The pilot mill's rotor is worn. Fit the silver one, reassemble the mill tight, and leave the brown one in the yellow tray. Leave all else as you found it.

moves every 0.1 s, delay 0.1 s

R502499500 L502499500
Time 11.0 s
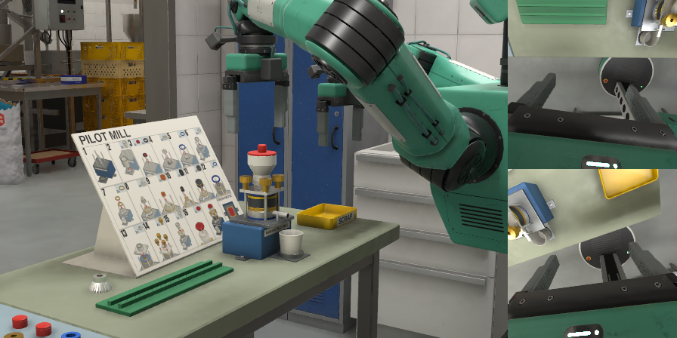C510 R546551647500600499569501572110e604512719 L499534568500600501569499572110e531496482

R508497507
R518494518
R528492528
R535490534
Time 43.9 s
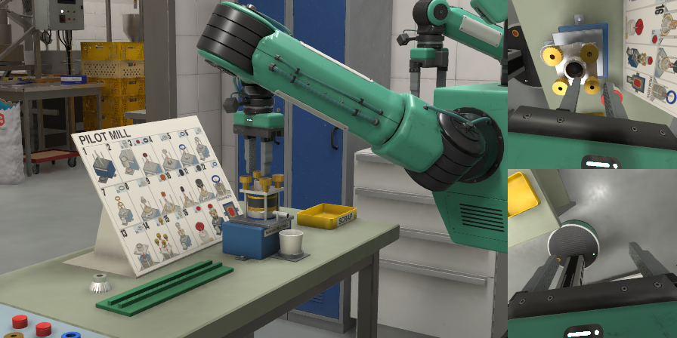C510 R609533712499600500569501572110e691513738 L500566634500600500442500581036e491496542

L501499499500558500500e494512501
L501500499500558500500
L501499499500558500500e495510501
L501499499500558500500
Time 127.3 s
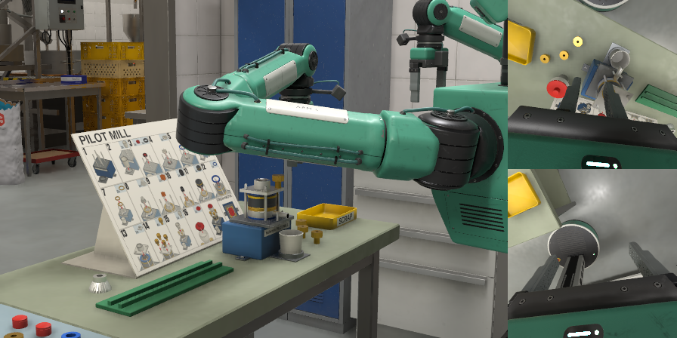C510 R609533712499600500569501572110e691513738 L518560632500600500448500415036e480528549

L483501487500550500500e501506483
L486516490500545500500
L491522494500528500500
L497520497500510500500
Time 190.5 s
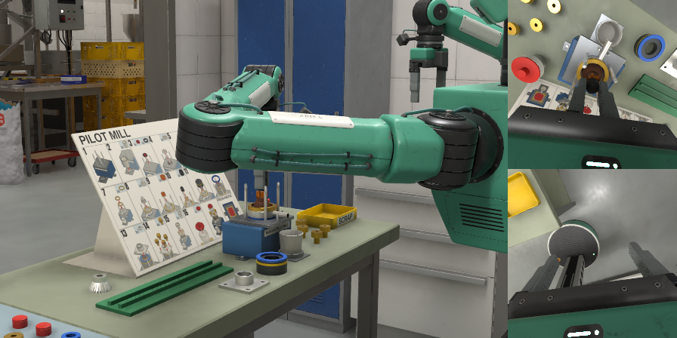C510 R609533712499600500569501572110e691513738 L502572625500600500482500402019e481534536

L502499499500441499500e501494501
L502499499500441500500
L502499500500442500500
L501499500500442499500e500497500
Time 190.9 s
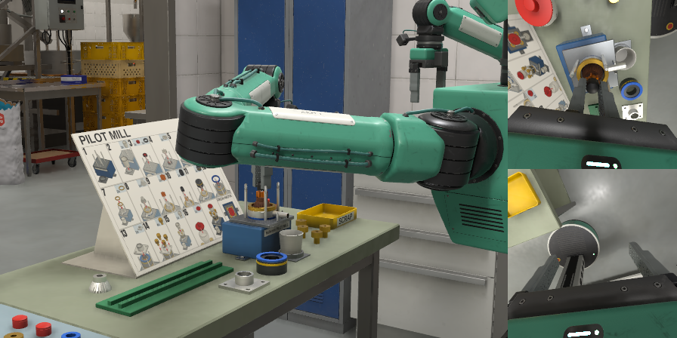C510 R608533712500600500569501572110e691513738 L502572625499600500564501423019e481532535

L501499500500442499500
L501499500500442500500e501494502
L501499500500442500500
L501499500500442499500
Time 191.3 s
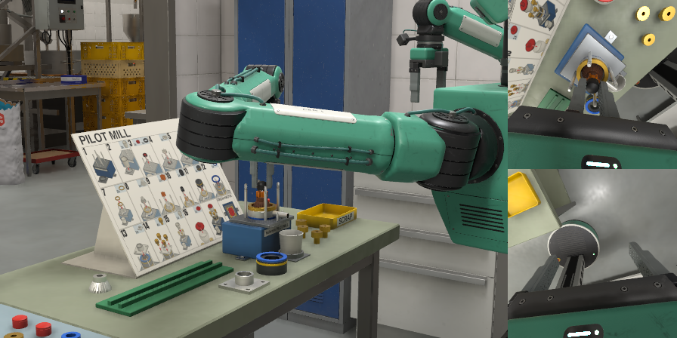C510 R609533712499600500569501572110e691513738 L502572625499600500600501500019e482530535

L501499500500442499500e500496500
L501499500500441499500
L501499500500441500500
L501499500500442500500e501494501
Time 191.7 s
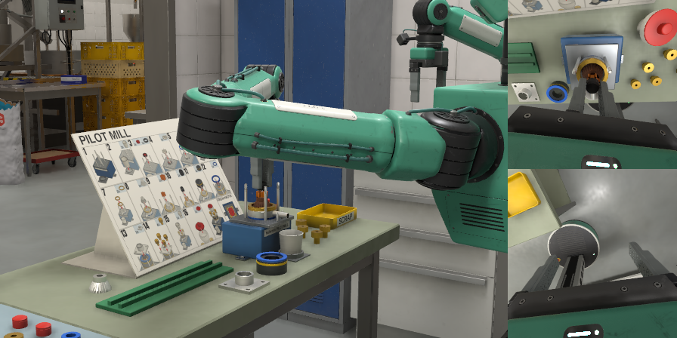C510 R609533712499600500569501572110e691513738 L502572625500600500563500578019e482528535

L501499500500442500500
L501499500500442500500
L500499500500442500500e500496499
L500499499500442500500
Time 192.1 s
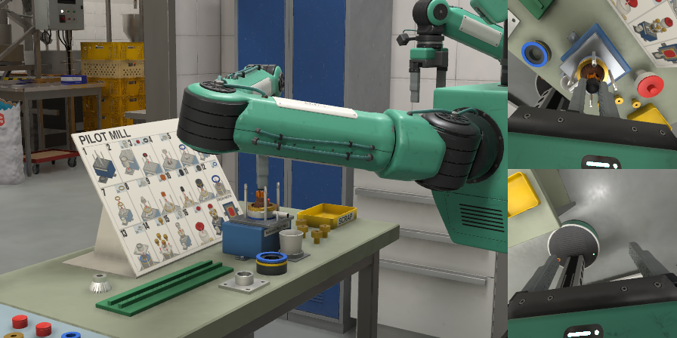C510 R609533712499600500569501572110e691513738 L502571625500600500481500598019e482526535

L500499499500442500500e501495498
L500499499500445500500
L501499499500466500500
L501499499500488500500
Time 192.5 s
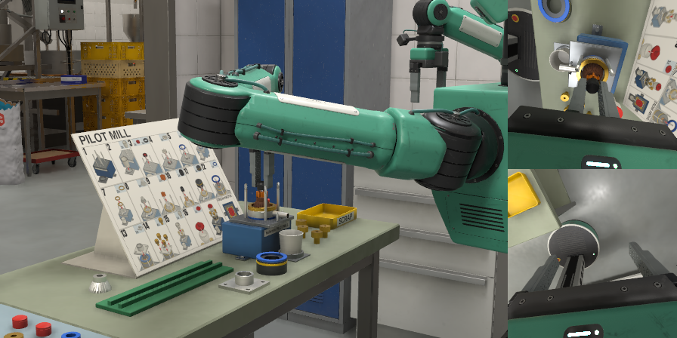C510 R609533712499600500569501572110e691513738 L502571625500600500416500554019e483524534

hold
hold
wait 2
L501499499500525500513
L501499499500549500500e499502502
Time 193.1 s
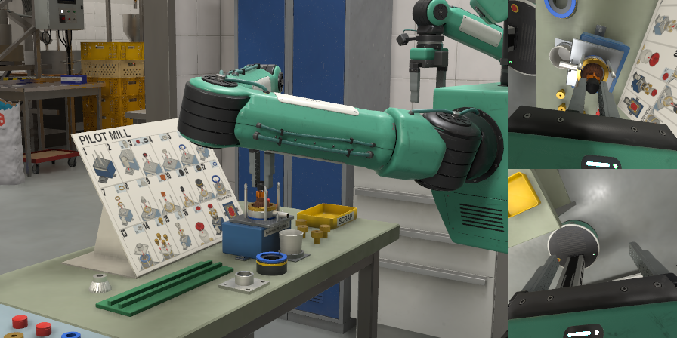C510 R609533712499600500569501572110e691513738 L502571625500600500413500550019e483524534

L501499499501557500500
L501500499501558500500
L500500499500558500500e499503503
L500499499500558501500
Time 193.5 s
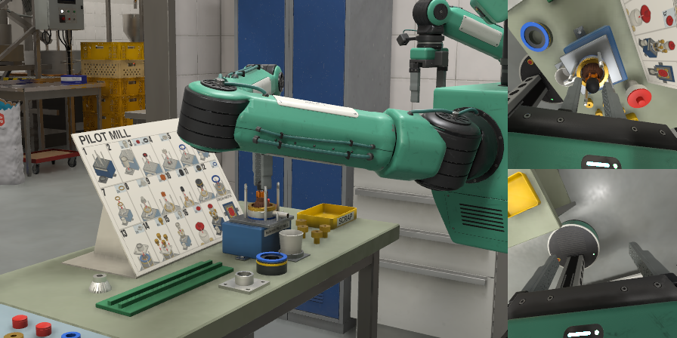C510 R609533712499600500569501572110e691513738 L502571625500600500475500597032e483526534

L501499500500558501500
L501500499500558500500
L500499499500559500500e499504501
L500499499500559500500
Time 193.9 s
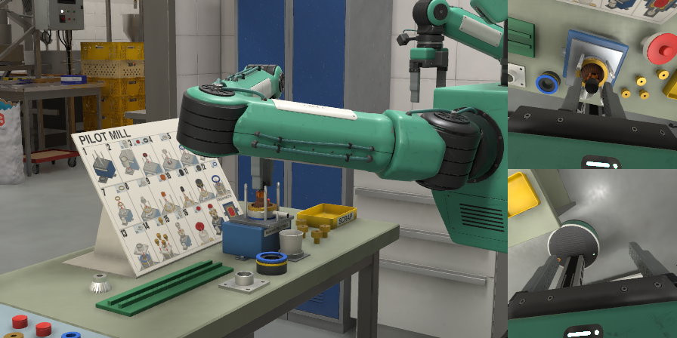C510 R609533712499600500569501572110e691513738 L502572625500600500567500574032e482528535

L501499499500558500500
L501500499500558500500e499504502
L501499500500558500500
L501499500500558500500
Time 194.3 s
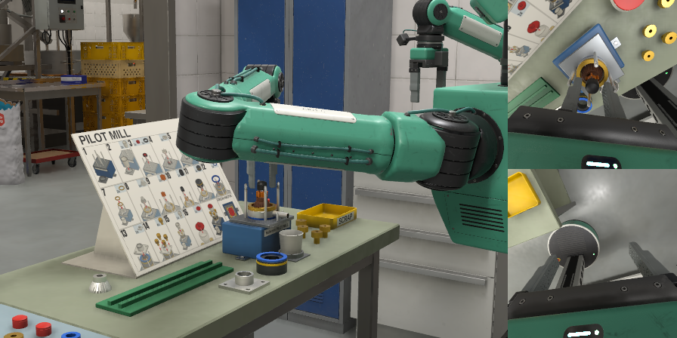C510 R609533712499600500569501572110e691513738 L502572625500600500600500506032e482530535

L501500499501558500500e500503501
L500499499501558500500
L500499499500558500500
L501499499500558501500
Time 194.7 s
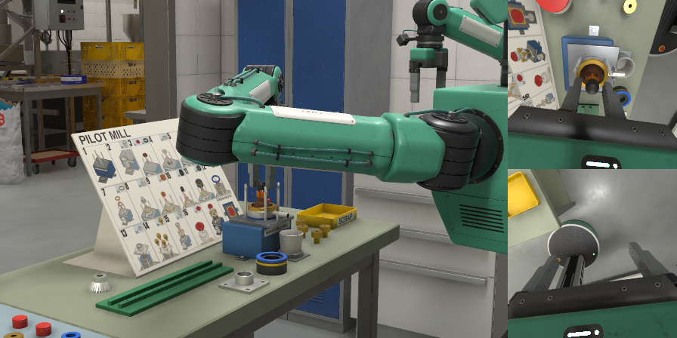C510 R609533712499600500569501572110e691513738 L502572625500600500568500427032e482531535

L501499499501558501500e500502502
L501499499500558500500
L501499499500558500500
L501500500500558500500e499503503
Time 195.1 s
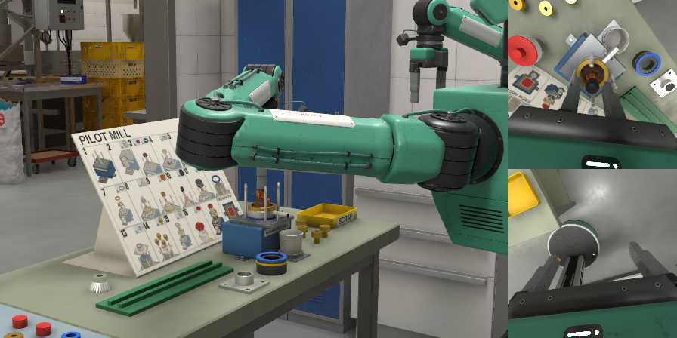C510 R609533712499600500569501572110e691513738 L502571625500600500488500401032e481533536

L500500499500559500500
L501499499501559500500
L501499499501558500500
L501499499500554500500e499503501
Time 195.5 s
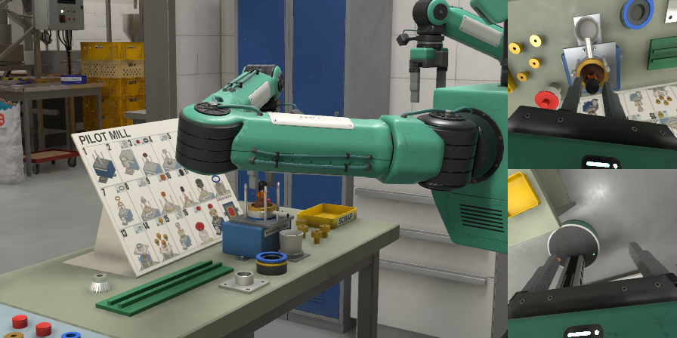C510 R609533712499600500569501572110e691513738 L502572625500600500415500447032e481535536

L501499500500534500500
hold
hold
L500499499
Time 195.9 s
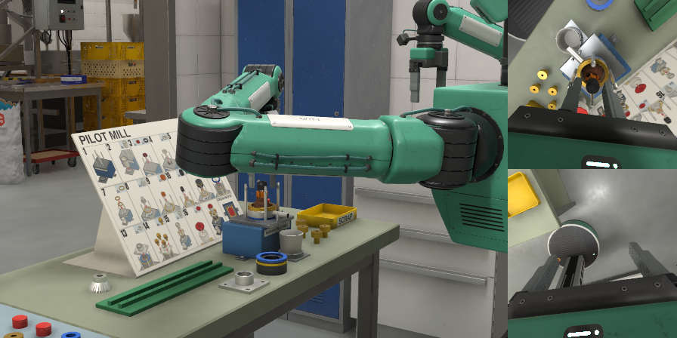C510 R609533712499600500569501572110e691513738 L502571625500600500400500496032e481536536

L500499499500496500468
L501499499500476500500
L501499499500454500500e500497499
L501499499500444500500
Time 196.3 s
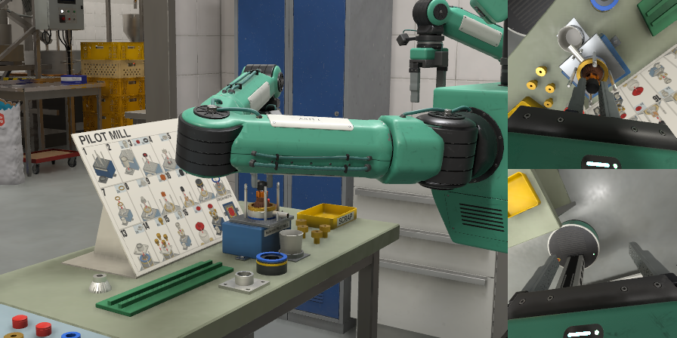C510 R609533712499600500569501572110e691513738 L502571625500600500402500481020e481536536

L501499499500442500500
L501499499500441500500e501494501
L501499499500441500500
L501499499500442500500
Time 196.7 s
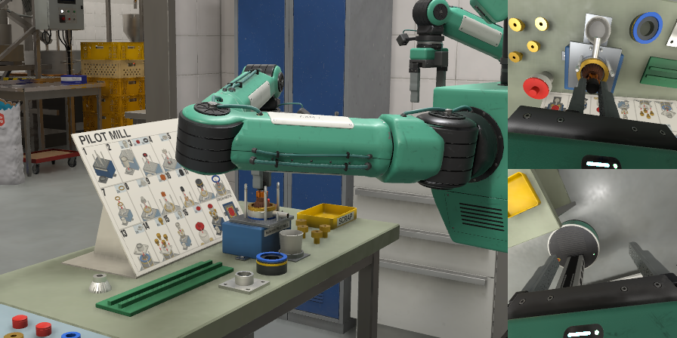C510 R608533712499600500569501572110e691513738 L502571625500600500451500413019e481534536

L501499499500442500500e500497501
L501499499500442500500
L501500499500442499500e501494501
L501500499500442499500
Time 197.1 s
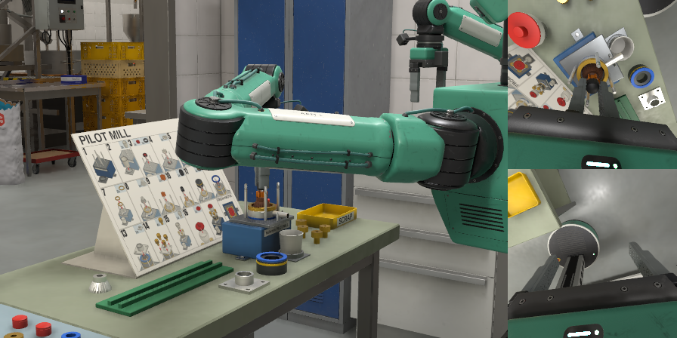C510 R609533712499600500569501572110e691513738 L502571625499600500536501407019e481532535

L501500499500442500500
L501500499499442499500
L501500499500441499500e501494501
L501499499500441500500
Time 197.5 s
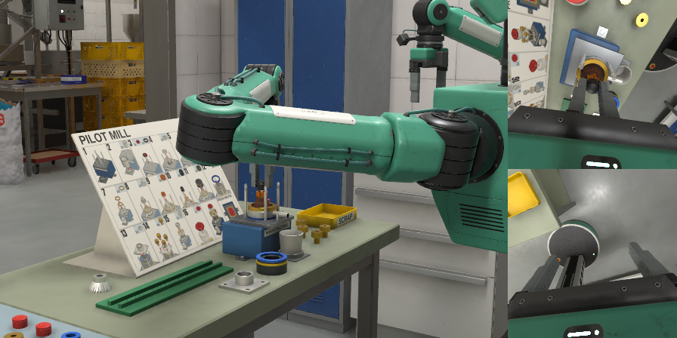C510 R609533712499600500569501572110e691513738 L502571625500600500595500468019e482531535

L501499499500442500500
L501500499500442500500
L501500499500442499500e501494501
L501500499500442499500
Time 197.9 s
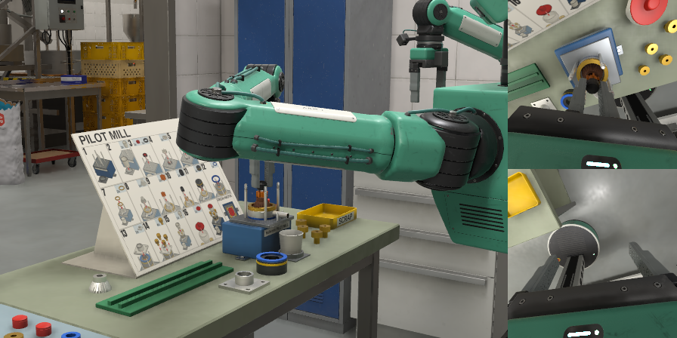C510 R609533712499600500569501572110e691513738 L502571625499600500585500553019e482529535

L501500499500442500500
L501500499500442500500e501494501
L501500499500442499500
L501500499500441499500
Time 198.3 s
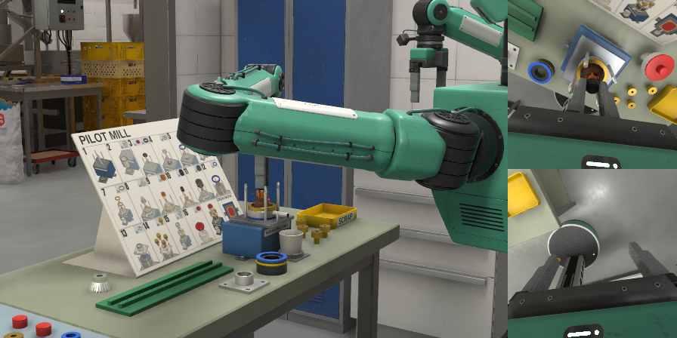C510 R609533712499600500569501572110e691513738 L502571625499600500514500599019e482526534

L501500499500441500500
L501500499500442500500e501494501
L501500499500446500500
L501500499500466500500
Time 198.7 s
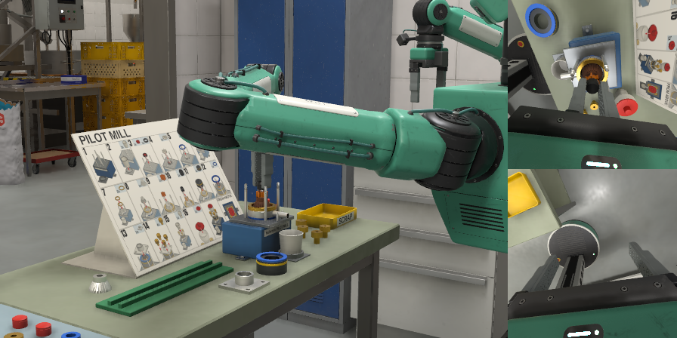C510 R609533712499600500569501572110e691513738 L502571625500600500432500573019e483524534

hold
hold
L501500499500500500500
hold
L501500499500504500513
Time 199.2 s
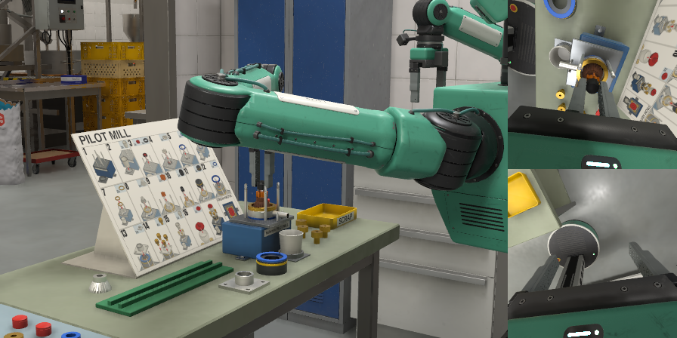C510 R609533712499600500569501572110e691513738 L502571625500600500413500550019e483523534

L501500499500525500500
L501499499500547500500
L500499500500557500500e499503502
L500499500500559500500
